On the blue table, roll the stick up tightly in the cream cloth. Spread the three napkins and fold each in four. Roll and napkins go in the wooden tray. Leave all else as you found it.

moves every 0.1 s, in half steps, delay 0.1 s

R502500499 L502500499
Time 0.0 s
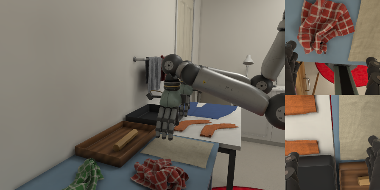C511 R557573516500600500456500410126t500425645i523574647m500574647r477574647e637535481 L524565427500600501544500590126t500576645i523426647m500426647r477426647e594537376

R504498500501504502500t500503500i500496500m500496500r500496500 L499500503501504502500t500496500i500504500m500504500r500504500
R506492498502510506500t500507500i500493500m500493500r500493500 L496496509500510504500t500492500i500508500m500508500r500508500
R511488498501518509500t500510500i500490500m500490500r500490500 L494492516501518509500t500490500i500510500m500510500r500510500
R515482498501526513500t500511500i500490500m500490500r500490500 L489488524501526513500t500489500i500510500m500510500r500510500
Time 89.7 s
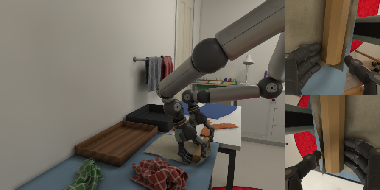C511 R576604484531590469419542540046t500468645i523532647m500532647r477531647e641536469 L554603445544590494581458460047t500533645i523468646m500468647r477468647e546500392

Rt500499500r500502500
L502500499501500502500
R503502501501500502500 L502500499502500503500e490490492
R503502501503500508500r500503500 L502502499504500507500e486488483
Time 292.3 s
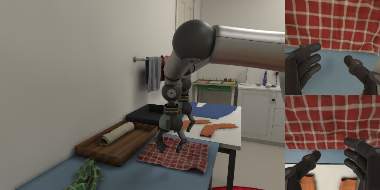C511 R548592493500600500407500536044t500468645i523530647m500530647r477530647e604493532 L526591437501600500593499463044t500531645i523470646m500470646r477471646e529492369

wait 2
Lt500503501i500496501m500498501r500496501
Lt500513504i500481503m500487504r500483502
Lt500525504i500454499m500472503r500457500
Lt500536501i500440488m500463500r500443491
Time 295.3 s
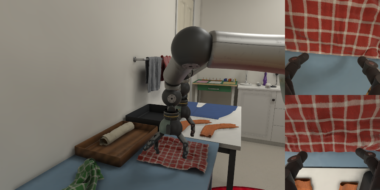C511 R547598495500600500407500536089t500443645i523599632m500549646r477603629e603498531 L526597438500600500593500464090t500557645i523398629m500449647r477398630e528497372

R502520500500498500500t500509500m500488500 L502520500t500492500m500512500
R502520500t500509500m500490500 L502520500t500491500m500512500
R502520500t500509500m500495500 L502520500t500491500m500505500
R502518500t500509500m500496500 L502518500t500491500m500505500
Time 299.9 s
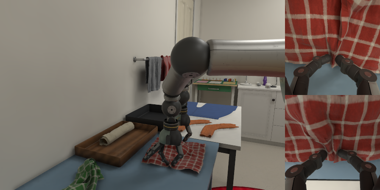C511 R547608495500600500407500536015t500482645i523603629m500516647r477602630e602503530 L526607438500600500593500464003t500513645i523397629m500491647r477400631e528501373

Rt500506499m500495500 Lt500495500m500506500
Rt500506499m500495500 Lt500494499m500507499
Rt500506500m500495500 Lt500495498i500501501m500507497r500498498
Rt500505500m500495500 Lt500490496i500504503m500514494r500501500
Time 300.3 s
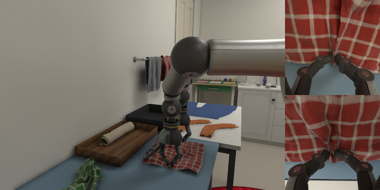C511 R547608495500600500407500536005t500488645i523603629m500510646r477602630e602503530 L526607438500600500593500464000t500512646i523397629m500494648r477400631e528501373

Rt500505500m500495500 Lt500486494i500506505m500519490r500504503
Rt500506500m500495500 Lt500486494i500506505m500520490r500506505
Rm500494499 Li500506505r500505504
Rt500503499m500498499 Li500506505r500504503
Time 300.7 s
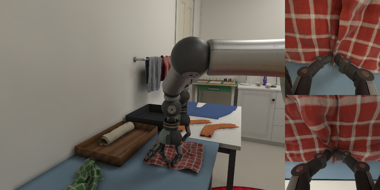C511 R547607495500600500407500536001t500490646i523603629m500508648r477602630e602502530 L526607438500600500593500464000t500511646i523402633m500494648r477407637e528501373

Rt500507497i500499501m500491496 Li500507505
Rt500511495i500495504m500484493r500497503 Li500507505r500503502
Rt500514493i500494505m500480490r500493506 Li500506504
Ri500494505r500492507 Li500506504
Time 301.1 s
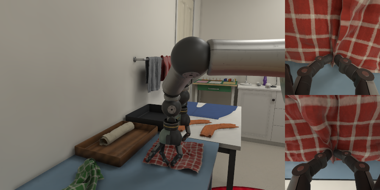C511 R547607495500600500407500536000t500490646i523600631m500508647r477601631e602502530 L526607438500600500593500464000t500511646i523410639m500494648r477410640e528501373

Ri500494505r500493506 Lr500501500
Ri500494505r500493505 Lr500501501
Rt500514494i500493505 Li500501500r500502501
Ri500493504m500480491r500496502 Lr500504502
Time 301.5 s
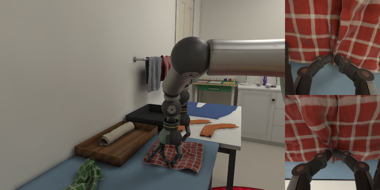C511 R547608495500600500407500536000t500490646i523594637m500508647r477591639e602503530 L526607438500600500593500464000t500511646i523415642m500494648r477412640e528501373

Ri500493504 Lr500502501
Ri500493504 Li500503501r500503501
Ri500493504 Li500504502r500503502
Ri500493504 Li500505502
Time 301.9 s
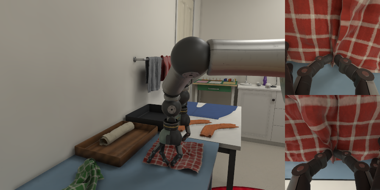C511 R547608495500600500407500536000t500490646i523585641m500508647r477584643e602502530 L526607438500600500593500464000t500511646i523417643m500494648r477416642e528501373

Li500505502r500504502
Ri500496502 Lr500501500
hold
Lr500501500
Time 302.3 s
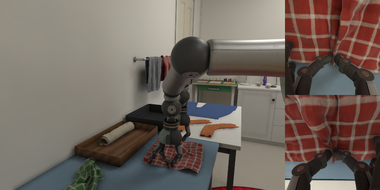C511 R547608495500600500407500536000t500490646i523579645m500508647r477584643e602502530 L526607438500600500593500464000t500511646i523422645m500494648r477420644e528501373

Lr500502501
Ri500499500 Lr500503501
Lr500503501
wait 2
R502492500 L502492500
R502474500 L500474500
R502452498501500504500 L498452500503500505500
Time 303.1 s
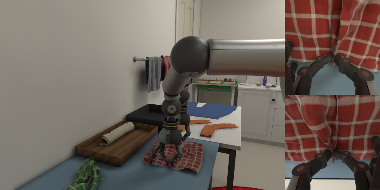C511 R547605495500600500407500536000t500490646i523578645m500508648r477584643e602501531 L526605439500600500593500464000t500511646i523422645m500494648r477423645e528500373

R503440497504502509500 L498438500504502509500
R502434500505504513500 L498434500505502513500
R500434500507502515500e519456512 L495434503505504515500e505456485
R500438502508504519500e521456510 L491438504508504519500e505458485
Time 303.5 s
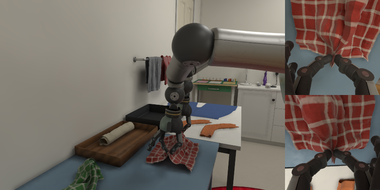C511 R547591495491600504408490537000t500490646i523578645m500508648r477584643e606493534 L524590439490599504592510463000t500511646i523422645m500494648r477423645e529492368

R496438501509504525500 L487438505509504525500e506460482
R494442501512504526500 L485442507512506526500
R491446504514506530500 L479444508512506530500e503488477
R483454506514506530500e513500512 L471454510512506530500
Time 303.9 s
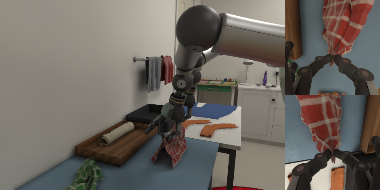C511 R545577496471595513414468539000t500491646i523578645m500508648r477584643e611485537 L520577441471595513586532461000t500511646i523422645m500493648r477423645e530486363

R479464507512506528500e506560519 L468464515512506528500
R478478511511504522500e501572516 L469476517511504524500
R481490514508504517500r500505497e500554508 L475490516508502517500
R489496508504502509500 L485498507504502509500
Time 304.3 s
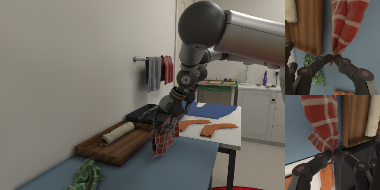C511 R539571498456587521422451539000t500491646i523578645m500509648r477584643e612497540 L513571444456587521578549462000t500511646i523422645m500493648r477423645e530485361

hold
L503500497
hold
hold
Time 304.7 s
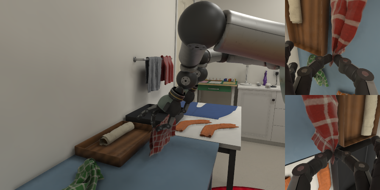C511 R539571499455587522423450539000t500491646i523578645m500509648r477589640e612497540 L512570444455586522577551462000t500511646i523422645m500493648r477423645e530485361

hold
hold
L502502500
hold
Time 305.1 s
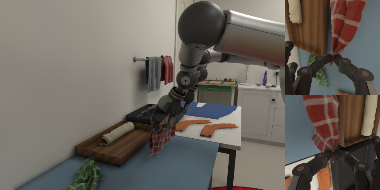C511 R539571499455587522422450539000t500491646i523578645m500509648r477589640e612497540 L512571444455586522577550462000t500511646i523422645m500493648r477423645e530485361

hold
hold
hold
hold
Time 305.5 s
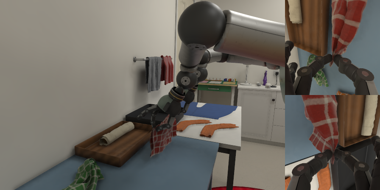C511 R539571499455587522422450539000t500491646i523578645m500509648r477589640e612497540 L512571444455586522577550462000t500511646i523422645m500493648r477423645e530485361

hold
hold
hold
hold
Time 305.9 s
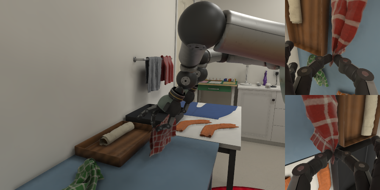C511 R539571499455587522422450539000t500491646i523578645m500509648r477589640e612497540 L512571444455586522577550462000t500511646i523422645m500493648r477423645e530485361

hold
hold
hold
hold
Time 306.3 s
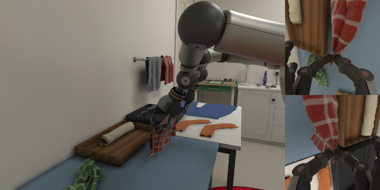C511 R539571499455587522422450539000t500491646i523578645m500509648r477589640e612497540 L512571444455586522577550462000t500511646i523422645m500493648r477423645e530485361

R493502504 L493500504
R480502510498498502500e500490498 L480500510502502500500
R467502517497498503500e504482501 L466502515503502497500
R459502521495496503500e507490505 L459504519505502497500
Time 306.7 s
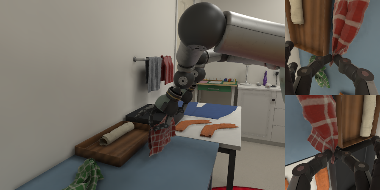C511 R534571501454586521423450539000t500491646i523578645m500509648r477589640e612496540 L508571447456587524577550461000t500511646i523422645m500493648r477423645e530486361

R459506521493496506500 L457508521508504498500
R465518520493496508500 L463516518510506500500
R478530513496496509500e513538514 L477528509511504502500
R497536503498496509500e515544515 L496536499509504506500
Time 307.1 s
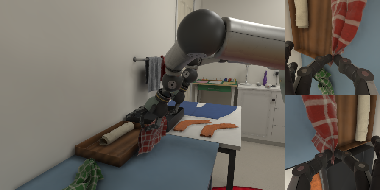C511 R526575505450585515424448538000t500491646i523578645m500509648r477589640e615500543 L500574451457585531577552462000t500511646i523422645m500493648r477423645e530490358

R521534492500498508500e515530515 L520536490508502507500
R539528482502498508500 L537528482
R543526479 L543528479503500503500
R541530479501500504500 L541530479
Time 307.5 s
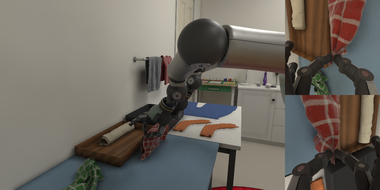C511 R532581502445582515426444537000t500491646i523578645m500509648r477589640e619506545 L506581448455582534574556464000t500511646i523422645m500493648r477423645e530495353

R539536482 L539534482500500502500e499512496
R537536484502500502500 L537534482e500508498
R537534482 L537534482500500502500
R539536480 L539536482
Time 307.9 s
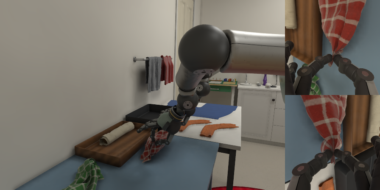C511 R541589498444581516427443536000t500491646i523578645m500509648r477589640e620510546 L514588444453582534574557464000t500511646i523422645m500493648r477423645e530499352

R537536482 L539536482
R537534482 L537536482
R537536482e500514500 L535536482
R537536482 L537536482
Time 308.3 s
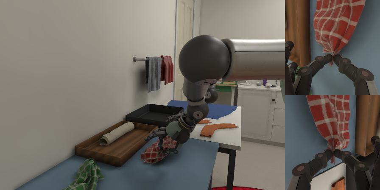C511 R549596494444581516427443537000t500491646i523578645m500509648r477589640e621515546 L522596440453581534573557464000t500511646i523422645m500493648r477423645e530504351

R537534482 L537534482
R537532482 L537532482e502514502
R535528482 L537528482e502514502
R533522483 L534522485e503522493
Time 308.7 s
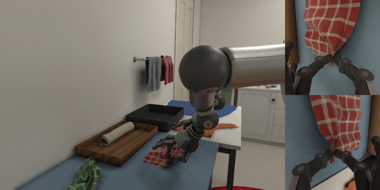C511 R556603490444582516427443536000t500491646i523578645m500509648r477589640e621520545 L529603436453581535573558464000t500511646i523422645m500493648r477423645e530509351

R528516486 L530518486e504526489
R524510489 L522510489e504522489
R519506492 L516506490
R511504496 L511504494
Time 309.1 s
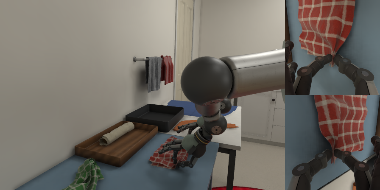C511 R561605488444582516427443536000t500491646i523578645m500509648r477589640e621522544 L534605433453581535573557464000t500511646i523422645m500493648r477423645e531514348

hold
L504502499
hold
hold
R502500500t500513494m500480490 L502500500t500487494m500520490
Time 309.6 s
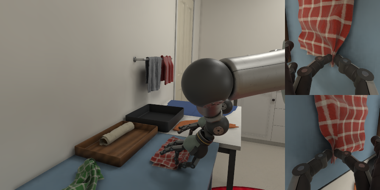C511 R562606487445582516427443536000t500491646i523578645m500509648r477589640e621522544 L535605433453581535574557464000t500511646i523422645m500493648r477423645e531514348

R504498499t500505496i500507497m500489493r500504497 L502498500t500495496i500494497m500510493r500493497
R504498499500498502500t500491499i500516491m500506498r500508494 L502498500500502502500t500508499i500486492m500493498r500486492
R502498500500496502500t500481499m500518498 L502498500500504502500t500518500i500481489m500480499r500479487
R504498499500496500500t500479500i500516490m500521500r500513489 L503498497500504500500t500520500i500485490m500478500
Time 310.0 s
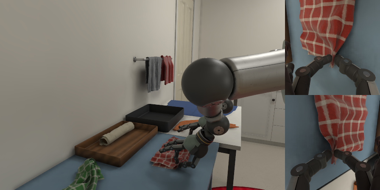C511 R562605487444581515426442535009t500486645i523589639m500512646r477592638e622522545 L535605433453581535573558463009t500515645i523411639m500489646r477411639e531514348

R504496499500494500500i500512491m500516500 L503496497500506498500t500515500i500489492r500489492
R504496499500494498500t500492500i500510492m500507500 L503496497500508498500i500492494m500492500r500493494
R505496497497492497500t500496500m500502500r500507494 L506496499497508497500
R509494496497486495500r500504496 L507496496497512495500t500501500
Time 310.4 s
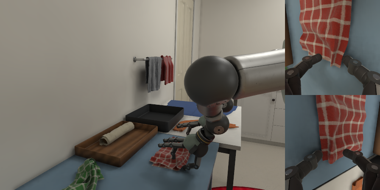C511 R563604487444582512424444532039t500471645i523602630m500528646r477599632e624521547 L536603433457582537572556459040t500530645i523398630m500472647r477399630e531512345

R512492498496482493500i500501499r500504496 L511492494496518493500
R513488495498478490500r500501499 L512486491494522491500
R515482493497474486500r500501499 L513480493492526490500
R511472496497472484500e515456515 L511472496489528488500
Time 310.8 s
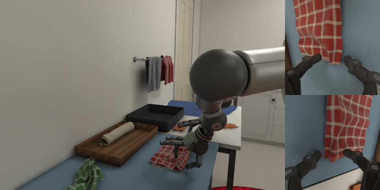C511 R565601485450586501415451520040t500470645i523603629m500528646r477603629e630517551 L538600431468586539567549445040t500530645i523397629m500472647r477398629e533508339

R508464498496470482500 L507466496489530488500
R504466501499474484500 L503466497489526488500
R502470502499482486500 L500470500488518490500e497460513
R500470500499484486500 L498470502488516492500e495458517
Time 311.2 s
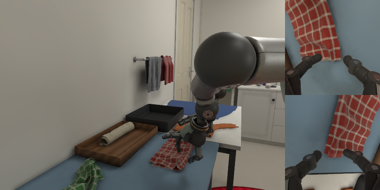C511 R566593485461592491408461504040t500470645i523603629m500528646r477602629e631508552 L539593431483592536559539429040t500530645i523397629m500472647r477398629e533501338

R498474502499486486500 L498474502490514492500
R500486502500492492500 L500484500495508495500
L502494500498502498500
hold
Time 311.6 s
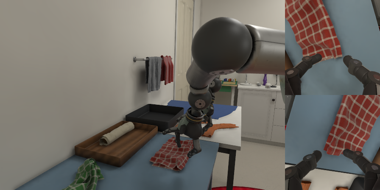C511 R566590485468594489406467497040t500470645i523603629m500528646r477602629e630505552 L539589431489594532555533423040t500530645i523397629m500472647r477398629e533497339

R502500498500500500500 L502502500
hold
hold
R502502500
R500500498500496500500t500498500m500502500 L499500494500502500500
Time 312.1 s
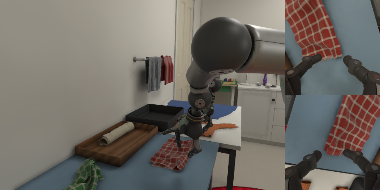C511 R566589485468594489406467497040t500470645i523603629m500528646r477602629e630505552 L539589431489594532555533423040t500530645i523397629m500472647r477398629e533497339

R495498497502490498500 L495494487498504500500
R487496495503482495500 L489488476496506499500
R479494490505476493500 L485486466494510499500
R477494487507472492500 L481484459492512500500
